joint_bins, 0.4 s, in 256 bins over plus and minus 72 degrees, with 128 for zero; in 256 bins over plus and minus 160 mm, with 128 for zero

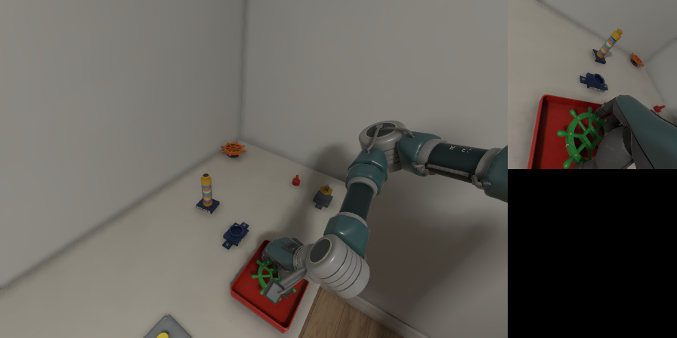R joints 49 63 -80 125 -152 99 -58, 420 -269 49, 1 0 -100, 53 -85 0, 52, tips 15 4 125, 15 97 126, 6 45 62, -10 43 56, -22 42 51. Torso joints 703. Base. Camera 490 15 567, 1 -80 -60, -100 -6 7

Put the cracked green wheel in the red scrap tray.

127 127 127 126 126 126 129 99 128 128 128 128 128 128 128 128 128 128 128 128 128 128 128 128 128 128 128
